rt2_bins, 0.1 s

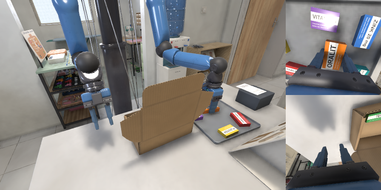R 462 -193 900, 42 0 -91, 0 100 0, 40. L 467 327 801, 0 0 -100, -97 22 0, 55. Base. Camera 872 -197 1234, -80 32 -51, 40 91 -5

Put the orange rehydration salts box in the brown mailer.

0 128 128 128 128 128 128 145 128 128 131 128 128 128 123 128 128 128
